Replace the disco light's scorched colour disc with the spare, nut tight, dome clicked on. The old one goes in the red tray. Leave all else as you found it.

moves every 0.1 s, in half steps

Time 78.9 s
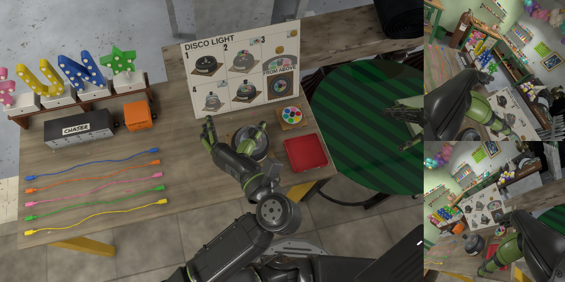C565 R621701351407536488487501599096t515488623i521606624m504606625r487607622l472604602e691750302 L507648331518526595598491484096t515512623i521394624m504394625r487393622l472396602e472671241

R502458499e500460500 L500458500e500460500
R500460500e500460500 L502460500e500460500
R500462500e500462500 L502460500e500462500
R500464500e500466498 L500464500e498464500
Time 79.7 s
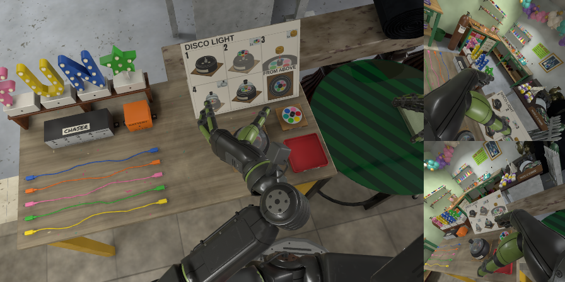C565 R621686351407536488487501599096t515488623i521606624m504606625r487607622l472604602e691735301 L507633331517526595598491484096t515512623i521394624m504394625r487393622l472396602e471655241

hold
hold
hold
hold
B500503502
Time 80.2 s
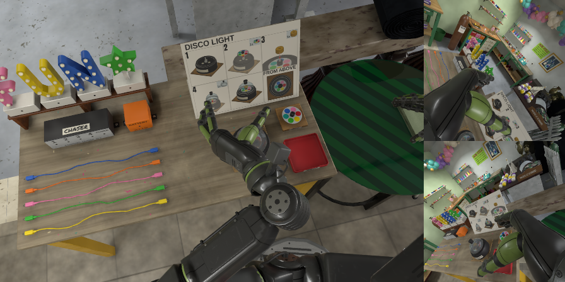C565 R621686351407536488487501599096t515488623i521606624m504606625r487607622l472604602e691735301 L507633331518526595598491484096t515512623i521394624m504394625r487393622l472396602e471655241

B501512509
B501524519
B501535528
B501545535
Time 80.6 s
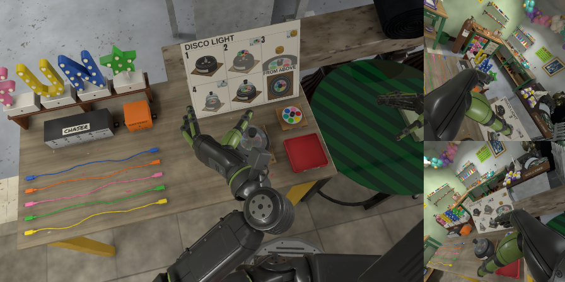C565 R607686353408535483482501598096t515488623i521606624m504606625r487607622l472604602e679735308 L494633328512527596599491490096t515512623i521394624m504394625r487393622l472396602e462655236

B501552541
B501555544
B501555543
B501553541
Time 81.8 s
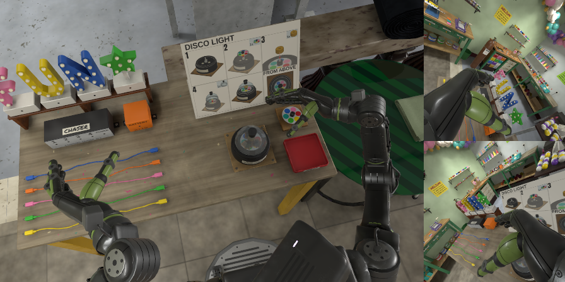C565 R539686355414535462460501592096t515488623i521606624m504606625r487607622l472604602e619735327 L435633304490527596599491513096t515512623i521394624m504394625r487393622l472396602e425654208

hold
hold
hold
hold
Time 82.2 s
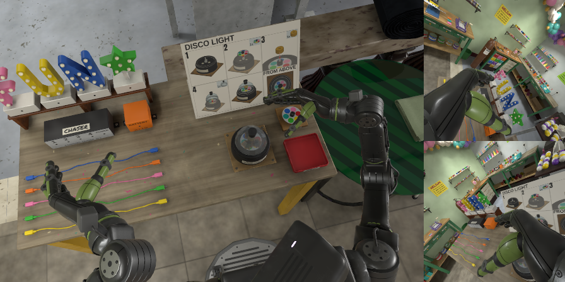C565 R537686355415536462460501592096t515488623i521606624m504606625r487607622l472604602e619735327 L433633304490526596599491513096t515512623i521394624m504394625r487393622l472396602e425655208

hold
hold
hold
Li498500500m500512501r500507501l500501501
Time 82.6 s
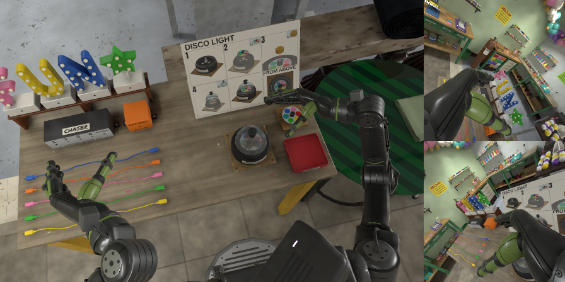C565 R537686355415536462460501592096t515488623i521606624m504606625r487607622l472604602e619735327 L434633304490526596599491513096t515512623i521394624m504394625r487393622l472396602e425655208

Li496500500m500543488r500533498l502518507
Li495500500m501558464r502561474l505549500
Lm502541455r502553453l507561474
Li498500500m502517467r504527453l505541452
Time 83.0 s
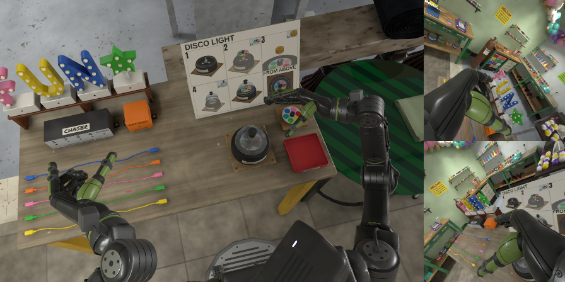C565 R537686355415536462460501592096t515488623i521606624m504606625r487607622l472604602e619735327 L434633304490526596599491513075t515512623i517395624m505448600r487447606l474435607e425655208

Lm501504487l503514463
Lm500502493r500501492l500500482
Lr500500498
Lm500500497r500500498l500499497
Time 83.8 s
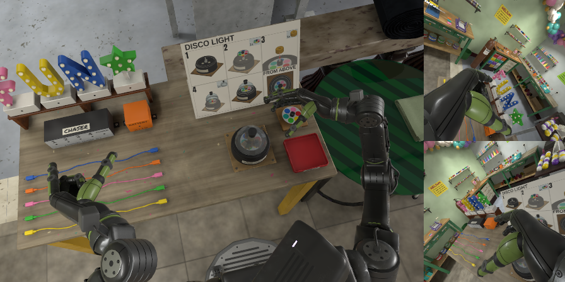C565 R537686355415536462460501592096t515488623i523605624m505606625r486567616l473580609e619735327 L434633304490526596599491513072t515512623i515394624m506456574r490460567l478461560e425655208

Ri501500500r504473453l505459452
Rl503486463
Rr500499492l500500483
Rr500500498
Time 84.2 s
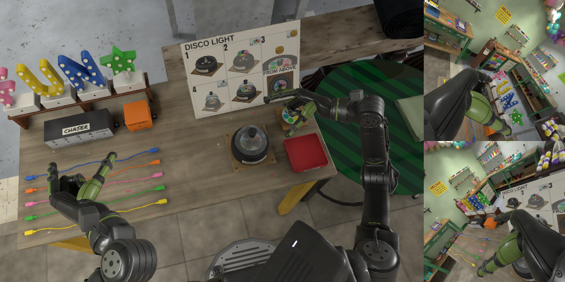C565 R537686355415536462460501592096t515488623i524605624m506606625r490540570l478538563e619735327 L434633304490526596599491513072t515512623i515394624m506456574r490460566l478461560e425655208

Rr500500498l500501497
Rr500500498 L501502502501502496500
Rr500500498 L503510507503506488500e494508499
Rr500500498 L503520513505510479500e490514498
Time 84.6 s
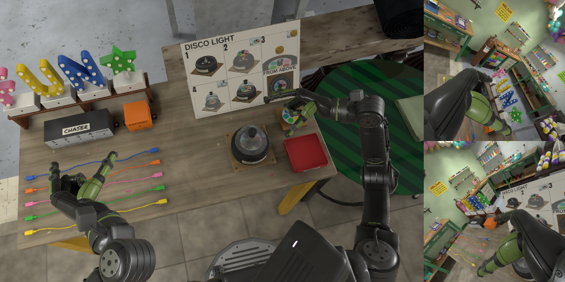C565 R537686355415536462460501592096t515488623i524605624m506606625r490540568l478539560e619735327 L434634305493526596599487511072t515512623i515394624m506456574r490460566l478461560e424655208

Rl501500500 L506528518510514467500e484522498
L509534523512518458500e482528498
L516538528513522446500e478534499
L524540530515524436500e475540502
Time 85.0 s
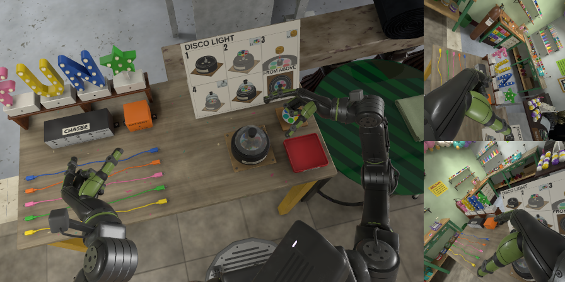C565 R537686355415536462460501592096t515488623i524605624m506606625r490540566l479539560e619735327 L437642310513517598589455495072t515512623i515394624m506456574r490460566l478461560e420661208

L532538530516524424500e470546505
L540534530515526411500e467552509
L547528528513528400500e468556513
L551518527512528388500e467562517
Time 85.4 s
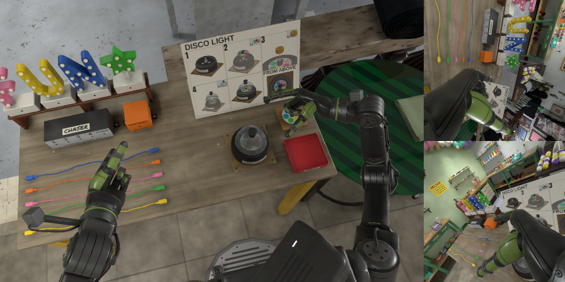C565 R537686355415536462460501592096t515488623i524605624m506606625r490540566l479539560e619735327 L444648316533493594550416476072t515512623i515394624m506456574r490460566l478461560e413672209

L552506525506528378500e467564525
L548496522500530370500e467568533
L542486520494530361500e469572542
L532478522485532357500e472572551
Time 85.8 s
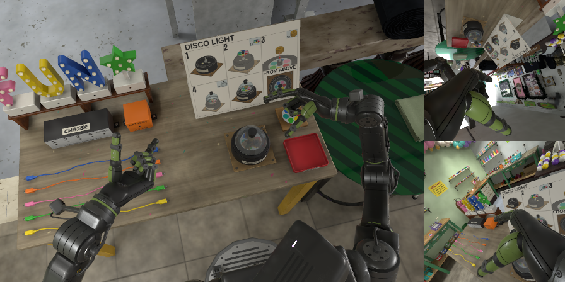C565 R537686355415536462460501592096t515488623i524605624m506606625r490540566l479539560e619735327 L455647322524456587443421475072t515512623i515394624m506456574r490460566l478461560e407686216

L520478527475534354500e474568556
L512482536468536351500
L506492545458538354500
L503506556450540357500
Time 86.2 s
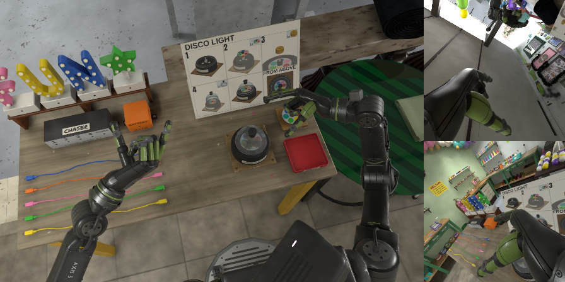C565 R537686355415536462460501592096t515488623i524605624m506606625r490540566l479539560e619735327 L457644330500467594402518506072t515512623i515394624m506456574r490460566l478461560e402700229

L507522567444540361500
L515544575437538368500
L529562577432534379500
L546580577428532388500
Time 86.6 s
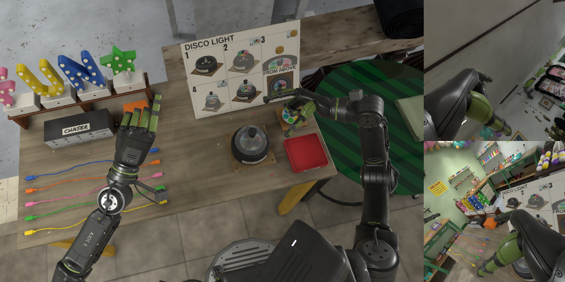C565 R537686355415536462460502592096t515488623i524605624m506606625r490540566l479539560e619735327 L460655346517509598466594497072t515512623i515394624m506456574r490460566l478461560e402708246

L560592568425526400500e514524579
L573604558423522410500e519512576
L579608541423516424500e519506568
L582610526425510437500e520502564
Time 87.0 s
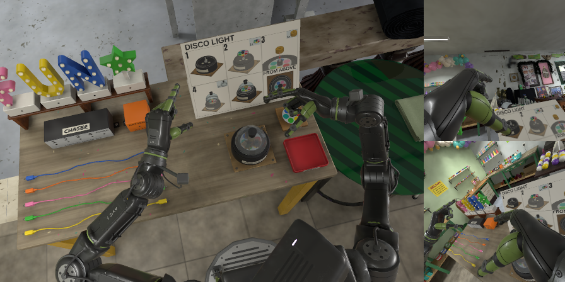C565 R537686355415536462460502592096t515488623i524605624m506606625r490540566l479539560e619735327 L474676358547536581521584450072t515512623i515394624m506456574r490460566l478461560e406713262

L580606511429506452500e523498561
L574598499435502462500e522494555
L566590489439500471500e520492548
L554578482447498481500e521492542
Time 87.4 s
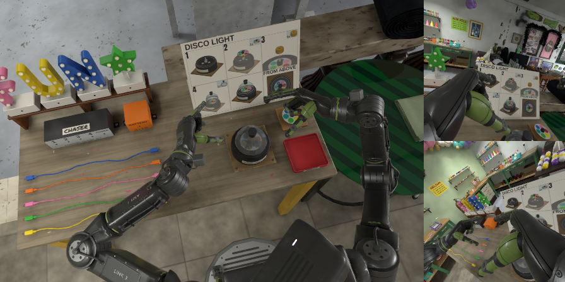C565 R537686355415536462460501592096t515488623i524605624m506606625r490540566l479539560e619735327 L493702359567553552542530415072t515512623i515394624m506456574r490460566l478461560e411712274

L544566480458498488500e517494533
L534552479467498492500e514492526
L523538483474496496500e511494521
L513522487484498498500e505496512
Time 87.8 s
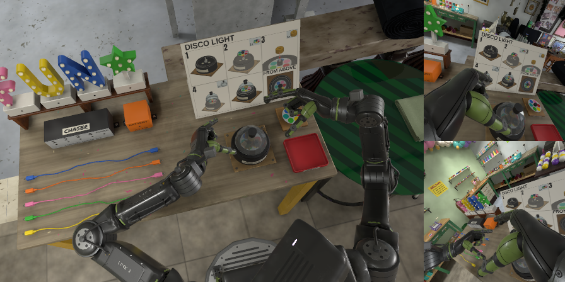C565 R537686355415536462460502592096t515488623i524605624m506606625r490540566l479539560e619735327 L501715355570560538546503411072t515512623i515394624m506456574r490460566l478461560e414711280

L506508493492500498500
hold
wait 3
L500496498
L501496496
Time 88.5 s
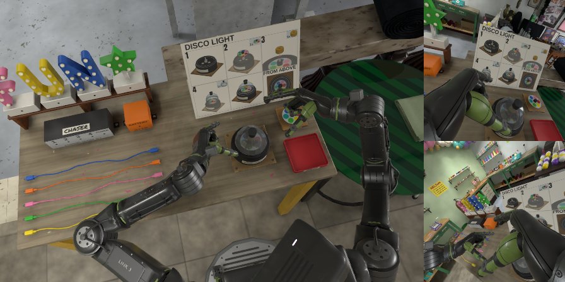C565 R537686355415536462460501592096t515488623i524605624m506606625r490540566l479539560e619735327 L501716354571561536546500411072t515512623i515394624m506456574r490460566l478461560e414711280

L501496496
hold
hold
hold
R513514505501502496500t500511501i500485501m500488500 L519514507t500489502i500511502
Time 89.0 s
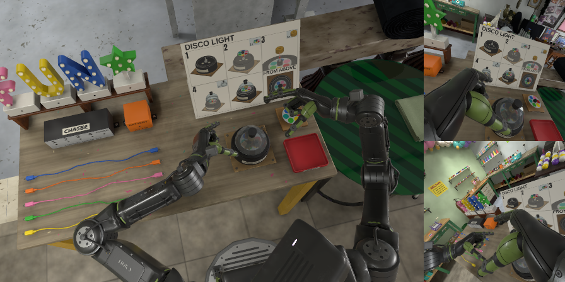C565 R537686355415536462460501592096t515488623i524605624m506606625r490540566l479539560e619735327 L501716354571561536546500411072t515512623i515394624m506456574r490460566l478461560e414710280

R527534515504506493500 L537532517
R542552524505508489500t500513501i500488500m500488500 L556548526500500502500t500487501i500514501
R549562528506510485500t500512500i500489500m500488500 L561552529t500490500i500511500
R552568531506512483500t500512500i500488500m500488500 L554546525t500491499i500510499
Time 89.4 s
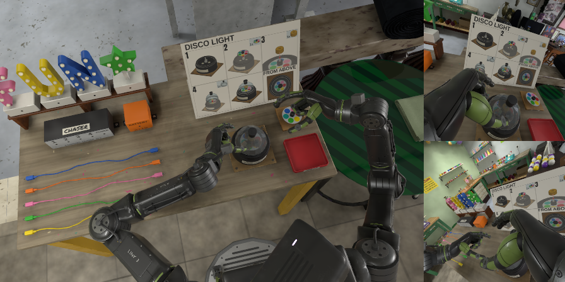C565 R544695360416542467464502593074t515501625i524589625m506592625r490540566l479539560e626738321 L510724358570561536545500411050t515498625i515410626m506456574r490460566l478461560e422717290

R550568530506510483500t500511500i500489500m500488500 L539534517t500491499i500509499e532522528
R549566528506510483500t500511500i500495500m500490500 L519516507t500492500i500505500e517508514
R548568530506512483500t500503500i500497500m500495500 L504504499t500496500i500503500e505504503
R548566530506510483500t500503500i500498500m500497500 Lt500497500i500504500
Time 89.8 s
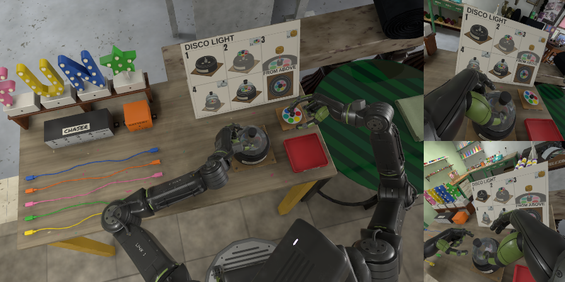C565 R557713368420555477474501596046t515516625i524577626m506577625r490540566l479539560e633742313 L517731362570561536546500411034t515487624i515420625m506456574r490460566l478461560e427720293

R545564527506510483500i500498500m500498500 Lt500485498i501517498m500500498r500499498l501500498
R536550521505508487500t501515498i499492499m500492498r500501498l500500498 Lt500495500i500506500m500500499r500500499l501500500
R525534514504506491500t500506499i500497499m500497499r500500499l500500499 Lt500503500i500494500m500500501r500500501
R513516507t500498500i500502500m500502500l500500501 Li499490501r500500501l500500501
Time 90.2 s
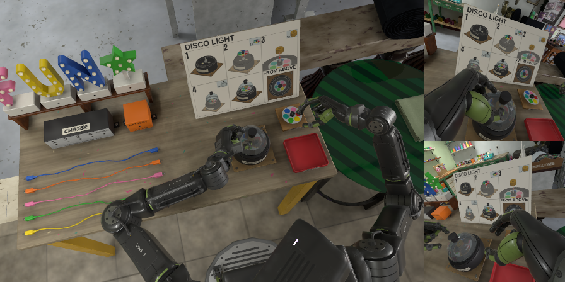C565 R566725374425564484479500598031t516525624i523571625m506571624r490540565l479539559e638744307 L517731362570561536546500411024t515481624i516427625m506456574r490460566l479461559e427720293

Rr500500501l500500501 Lm500500501
hold
hold
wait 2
R497496495
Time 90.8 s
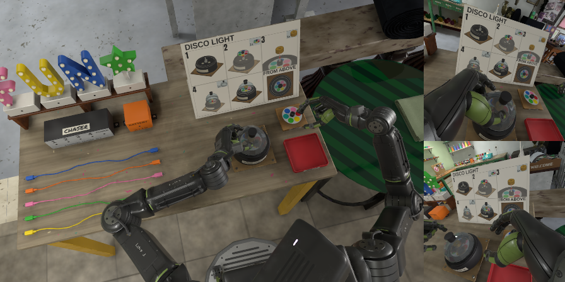C565 R566726374425564485480500598042t515518624i523575625m506575625r490540566l478539560e638744307 L517731362570561536546500411032t515486624i515421625m506456575r490460566l479461560e427720293

L497498497
R497496497
hold
hold
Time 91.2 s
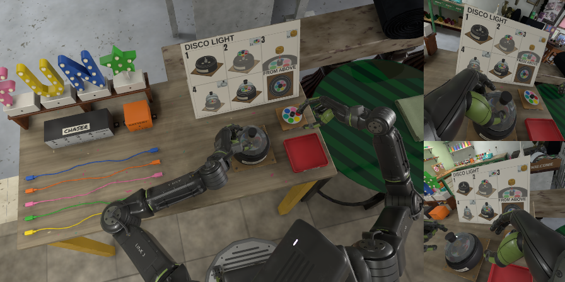C565 R566725374425564484480500598042t515518624i523575625m506575625r490540566l478539560e638744307 L517731362570561536546500411032t515486624i515421625m506456575r490460566l479461560e427720293

hold
L507502504t500494500i500505500
L516508510
L520510513i500505500
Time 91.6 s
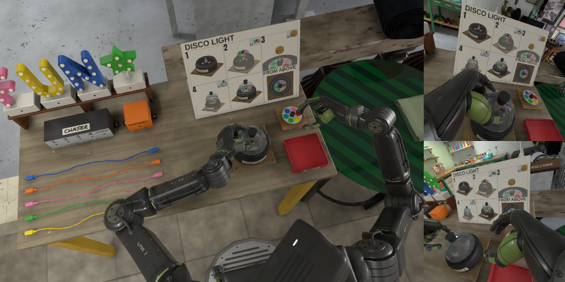C565 R566725374425564485480500598042t515518624i523575625m506575625r490540566l478539560e638744307 L519732364570561536546500411025t515481624i515425625m506457574r490460566l479461560e428721295

L520510513t500496500i500505500
L520510513i500505500
L516508512t500497500i500505500
L509504504t500497500i500505500
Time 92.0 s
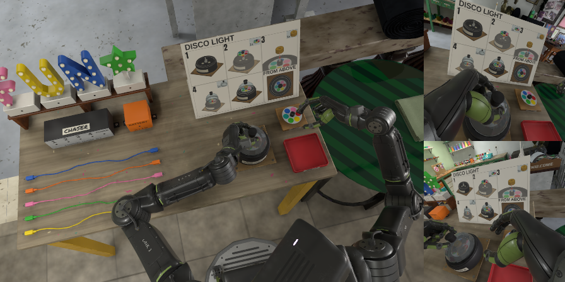C565 R566726374425564484480500598042t515518624i523575625m506575625r490540566l478539560e638744307 L523734367570561536546500411019t515478624i515430626m506457574r490460566l479461560e433723298

Lt500496500i500505500
Li500505500
Lt500496500i500506500
Lt500496500i500501500
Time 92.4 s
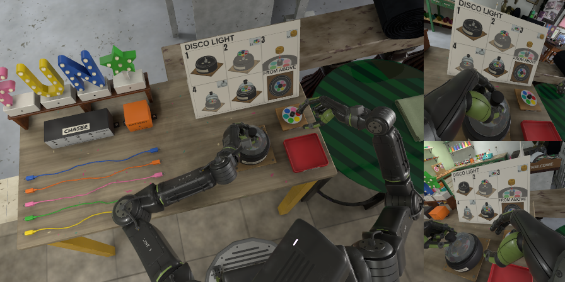C565 R566725374425564484480500598042t515518624i523575625m506575625r490540566l478539560e638744307 L524734367570561536546500411012t515473624i515435626m506457574r490460566l479461560e433723298

Lt500496500
Lt500496500
L499498498t500496499i501509498m500500499
Lt501492497i502515496m500500497r500500497l500500497
Lt501488497i503518495l501500497
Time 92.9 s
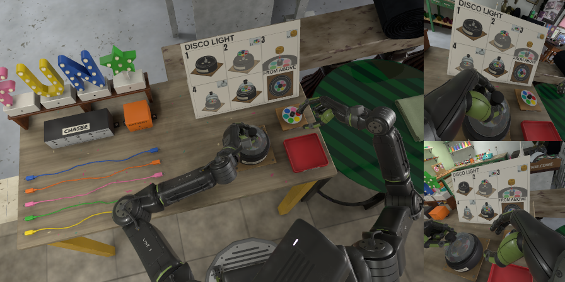C565 R566726374425564484480500598042t515518624i523575625m506575625r490540566l478539560e638744307 L524735367570561536546500411010t516471624i516437626m506456572r490460564l479461558e433723298

L499496496t501487496i502516495m500500497r500500497
R499496496 L499488496t501486496i502516495m500500497r500500497l501499498
L499480496t501486496m500500497l501500498e501482506
L499474496m500500497r500500497l500500498
